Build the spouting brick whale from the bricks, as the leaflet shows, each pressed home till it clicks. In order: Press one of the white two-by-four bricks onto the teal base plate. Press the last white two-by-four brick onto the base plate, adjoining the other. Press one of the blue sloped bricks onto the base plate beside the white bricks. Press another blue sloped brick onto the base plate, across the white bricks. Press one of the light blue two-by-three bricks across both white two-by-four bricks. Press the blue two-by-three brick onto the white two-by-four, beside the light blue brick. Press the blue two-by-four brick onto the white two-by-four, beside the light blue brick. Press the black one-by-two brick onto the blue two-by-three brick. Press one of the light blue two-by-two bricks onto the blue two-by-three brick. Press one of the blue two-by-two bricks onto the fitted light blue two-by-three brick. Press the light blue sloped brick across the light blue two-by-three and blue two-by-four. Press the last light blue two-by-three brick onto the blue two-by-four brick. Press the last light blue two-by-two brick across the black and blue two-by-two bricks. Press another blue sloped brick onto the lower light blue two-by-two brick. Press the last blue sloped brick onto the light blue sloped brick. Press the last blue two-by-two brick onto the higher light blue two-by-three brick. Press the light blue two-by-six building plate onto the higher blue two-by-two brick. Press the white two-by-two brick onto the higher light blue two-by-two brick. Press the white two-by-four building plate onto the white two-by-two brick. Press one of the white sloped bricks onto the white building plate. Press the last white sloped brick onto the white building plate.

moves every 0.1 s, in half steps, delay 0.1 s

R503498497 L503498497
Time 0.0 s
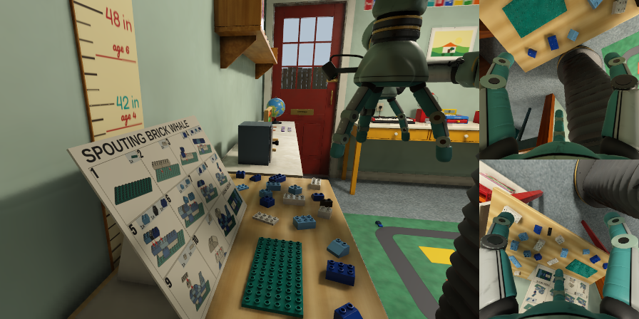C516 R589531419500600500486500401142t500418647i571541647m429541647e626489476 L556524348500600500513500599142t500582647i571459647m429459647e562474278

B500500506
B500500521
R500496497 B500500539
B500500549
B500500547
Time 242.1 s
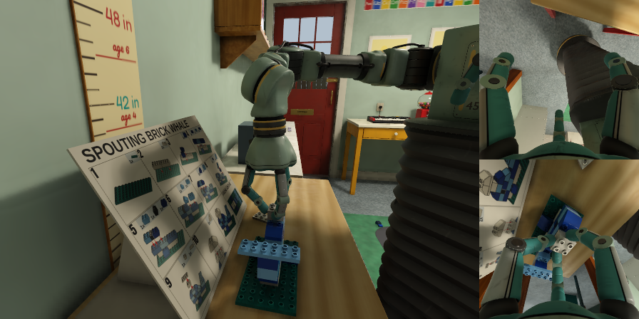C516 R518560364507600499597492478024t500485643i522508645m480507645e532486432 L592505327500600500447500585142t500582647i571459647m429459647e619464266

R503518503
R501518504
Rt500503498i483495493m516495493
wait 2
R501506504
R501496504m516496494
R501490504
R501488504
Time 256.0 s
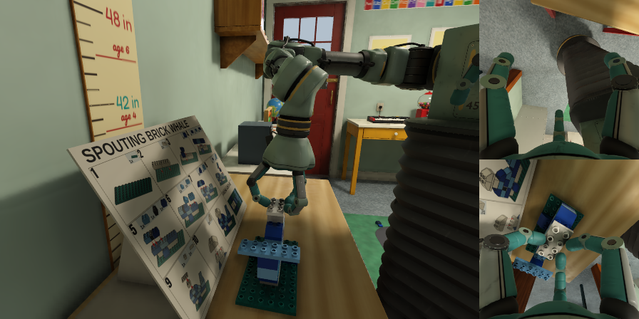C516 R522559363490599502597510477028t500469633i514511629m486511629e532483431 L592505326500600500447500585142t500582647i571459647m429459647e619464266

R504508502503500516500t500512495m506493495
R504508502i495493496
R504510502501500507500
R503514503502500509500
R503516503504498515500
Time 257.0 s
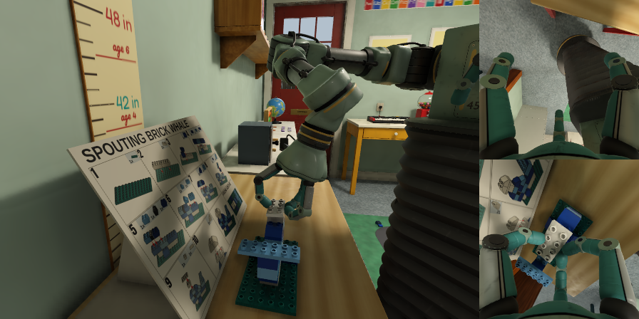C516 R522561363469595507592532478022t500468633i508510626m491510625e532481426 L592505326500600500447500585142t500582647i571459647m429459647e619464266

R500512503
hold
R503510503500500500500
R503514503502500506500t500508497i503498502m498498502
R501516504503500513500
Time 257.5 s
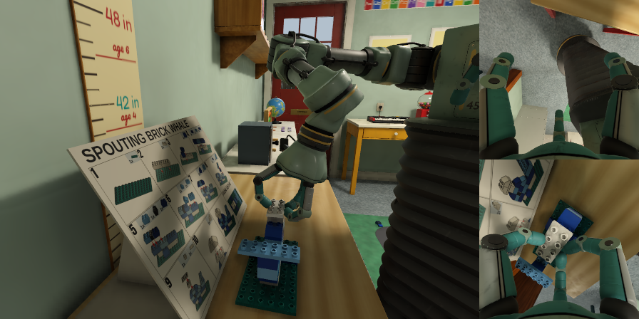C516 R522562363468594507592533478024t500468632i510510626m489510626e532481425 L592505327500600500447500585142t500582647i571459647m429459647e619464266

R501516504505498512500t500509497i502497502m499497502
Ri501497501m500497501
Rt500511496i500497502
R498514504500500500500
hold
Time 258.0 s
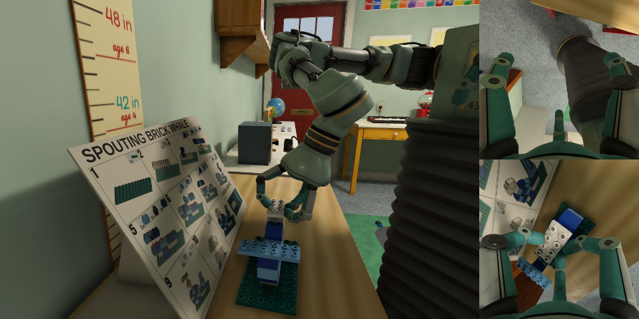C516 R522562363462592509590539479023t500468633i510509626m489509626e533480423 L592505326500600500447500585142t500582647i571459647m429459647e619464266

hold
R498516504504500505500
R498518504505500512500
hold
R497518505502498506500t500512494i499497501m501497501
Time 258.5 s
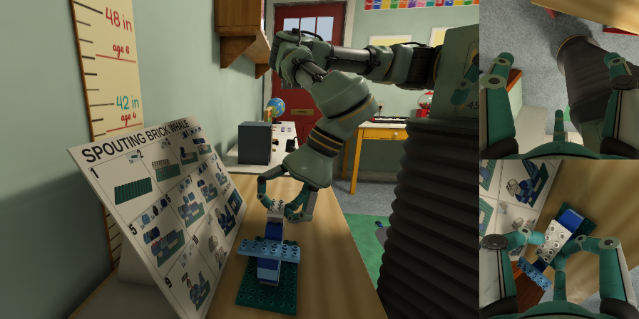C516 R522562363458590510588543479023t500468634i510508625m489508625e533480422 L592505327500600500447500585142t500582647i571459647m429459647e619464266

hold
Rt500513493i498497501m503497501
R497516505502500499500
hold
hold
R497508505t500513495m501497502
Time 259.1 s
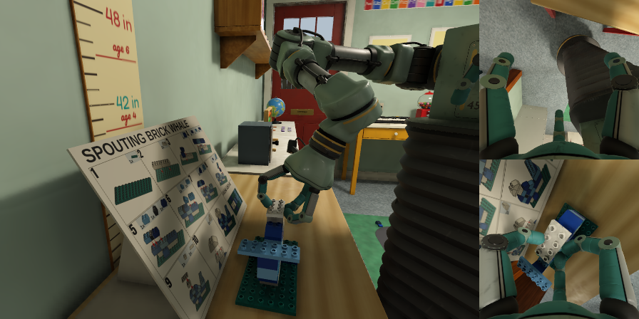C516 R522562363456589510587545480022t500468634i510507625m490507625e533480420 L592505327500600500447500585142t500582647i571459647m429459647e619464266

R497500505t500510496i504500505m496500505
R497498505t500503500i513506510m487506510
Rt500497502i520509511m480509511
R501500504t500496502i523510512m477511512
R501498504i521510508m479510508e503498487
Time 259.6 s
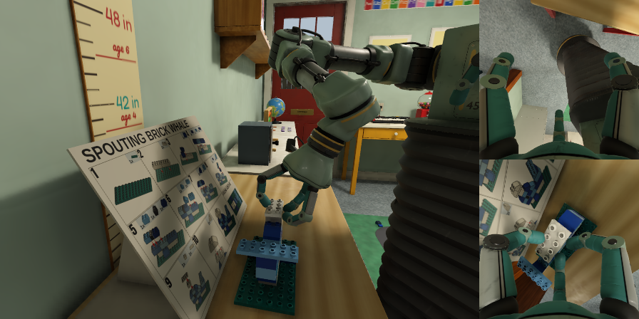C516 R521562364457590511587545480039t500467635i521513633m479513633e533479421 L592505326500600500447500585142t500582647i571459647m429459647e619464266

R503496503t500497501i508504503m492504503
R501490502i501501500m499501500
R503482503t500500499m503499499
R501474502499500498500t500504499i495497495m505497495
R497472503496500483500t500514497i489494495m511493495
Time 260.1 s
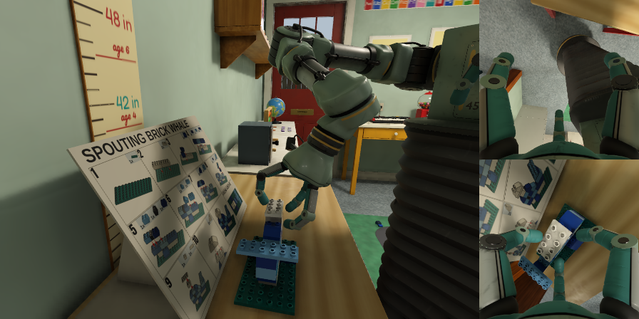C516 R521560364457590511587544480056t500465636i531518637m469518637e533477421 L592505326500600500447500585142t500582647i571459647m429459647e619464266

R493478504492500468500t500512497i489494496m511493496
R489482506489500455500t500508497i490495498m510494498
R489486506488500450500i490494499m510494499
R488486505487500449500i491495500m505497500
R490486503486500452500t500501500i496497500m504498500
